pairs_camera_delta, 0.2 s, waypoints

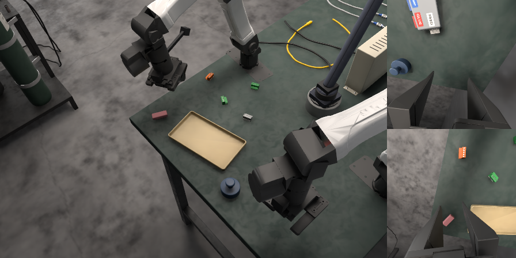R -52 -168 1099, 19 50 85, 90 25 -35, 45. L 243 167 809, 5 63 78, 65 57 -50, 75. Camera 873, -10 -60 -80

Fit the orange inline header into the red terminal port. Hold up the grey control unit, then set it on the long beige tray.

R: position x=+52 y=-23 z=+36 rotation rx=+2.0 ry=-21.8 rz=-30.0 grip=+1 | L: position x=+31 y=-76 z=+65 rotation rx=-5.6 ry=-9.5 rz=-7.0
